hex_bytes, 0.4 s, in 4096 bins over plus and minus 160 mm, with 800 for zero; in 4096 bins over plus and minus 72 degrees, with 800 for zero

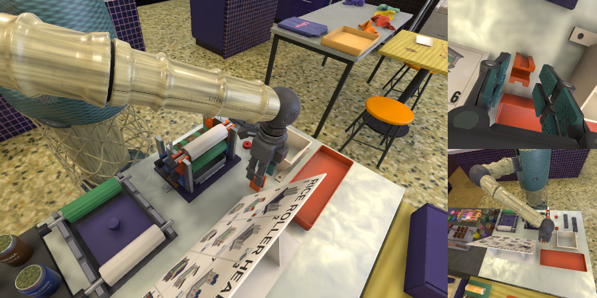R 132 510 387, 0 100 0, 69 0 73, 44. Base. Camera 1432, 4 73 68, 100 -5 0

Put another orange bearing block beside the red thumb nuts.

A8983D4578008008009BB800800800
